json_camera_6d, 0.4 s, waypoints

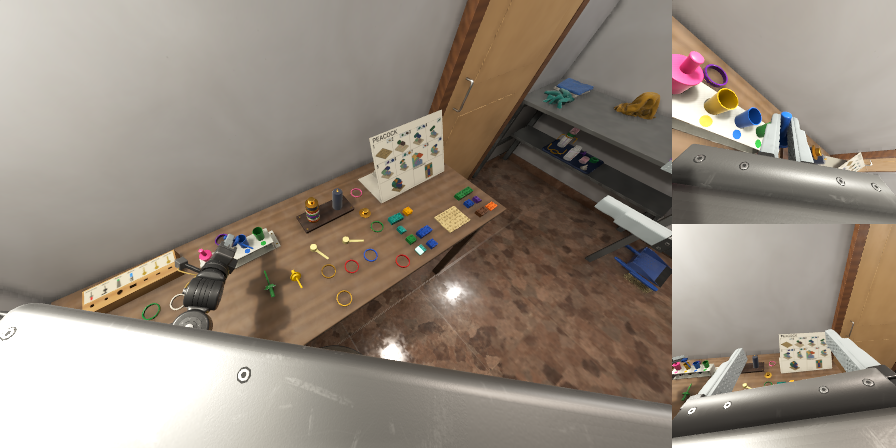R 441 -54 320, -41 -71 58, 88 -47 4, 110. L -346 52 724, -10 -58 81, 62 -67 -41, 12. Base. Head 8 55. Camera 816, 0 -57 -82
{"right": {"position": [0.441, -0.054, 0.320], "rotation": [-0.243, -0.527, -0.815, 0.880, -0.473, 0.044], "gripper": 0.110}, "left": {"position": [-0.346, 0.052, 0.724], "rotation": [-0.775, -0.463, -0.430, 0.624, -0.667, -0.407], "gripper": 0.012}, "base": [0.000, 0.000, 0.000], "head": [0.140, 0.961]}

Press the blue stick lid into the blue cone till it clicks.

{"right": {"position": [0.441, -0.054, 0.320], "rotation": [-0.243, -0.527, -0.815, 0.880, -0.473, 0.044], "gripper": 0.110}, "left": {"position": [-0.352, 0.022, 0.735], "rotation": [-0.301, -0.644, -0.703, 0.952, -0.247, -0.181], "gripper": 0.000}, "base": [0.000, 0.000, 0.000], "head": [0.138, 0.961]}
